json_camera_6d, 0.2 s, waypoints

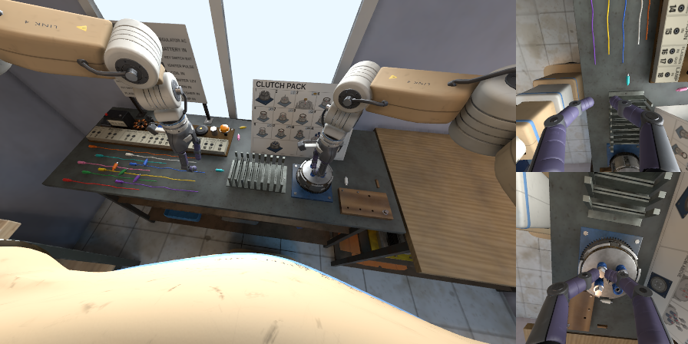R 201 -10 605, 0 53 85, 2 -84 53, 5, tips 0 -11 145, 0 11 146. L -196 -32 540, 0 54 84, 14 -84 53, 23, tips 0 20 146, 0 -20 147. Base. Head 8 57. Camera 1429, 0 -54 -84
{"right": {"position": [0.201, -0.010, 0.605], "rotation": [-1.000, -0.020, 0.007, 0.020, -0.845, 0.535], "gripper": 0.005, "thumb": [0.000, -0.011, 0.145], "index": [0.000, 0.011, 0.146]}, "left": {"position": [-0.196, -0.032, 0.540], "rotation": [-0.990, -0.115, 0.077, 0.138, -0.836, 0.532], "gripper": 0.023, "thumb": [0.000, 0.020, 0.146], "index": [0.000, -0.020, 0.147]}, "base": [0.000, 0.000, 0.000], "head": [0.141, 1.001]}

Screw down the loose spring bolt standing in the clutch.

{"right": {"position": [0.201, -0.011, 0.605], "rotation": [-0.990, -0.122, 0.073, 0.142, -0.836, 0.530], "gripper": 0.012, "thumb": [0.000, -0.015, 0.146], "index": [0.000, 0.014, 0.146]}, "left": {"position": [-0.196, -0.033, 0.540], "rotation": [-0.990, -0.115, 0.076, 0.138, -0.836, 0.532], "gripper": 0.023, "thumb": [0.000, 0.020, 0.146], "index": [0.000, -0.020, 0.147]}, "base": [0.000, 0.000, 0.000], "head": [0.152, 1.002]}
